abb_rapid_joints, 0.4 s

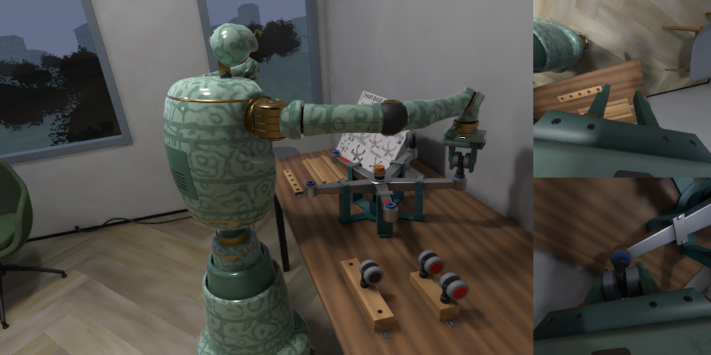R joints 92 48 -86 42 120 -104 12, 588 -512 207, 0 0 -100, -26 96 0, 47. L joints 90 76 -71 103 135 -126 16, 444 436 303, 1 0 -100, 82 57 1, 42. Torso joints 300. Base. Camera -489 -1058 737, 49 77 -41, 81 -58 -13
T_ROB_R: MoveAbsJ [92.4,48.0,-86.1,42.4,120.3,-104.4,12.0], vmax, fine, tool0;
T_ROB_R: g_MoveTo 46.6;
T_ROB_L: MoveAbsJ [90.4,76.1,-70.6,103.3,134.8,-125.8,16.3], vmax, fine, tool0;
T_ROB_L: g_MoveTo 41.7;
Set_torso [299.9];
Set_base [0.0,0.0,0.0];

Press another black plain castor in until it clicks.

T_ROB_R: MoveAbsJ [91.2,47.2,-85.8,41.0,119.5,-102.8,10.5], vmax, fine, tool0;
T_ROB_R: g_MoveTo 36.7;
T_ROB_L: MoveAbsJ [90.5,75.9,-70.7,103.2,134.8,-125.9,16.4], vmax, fine, tool0;
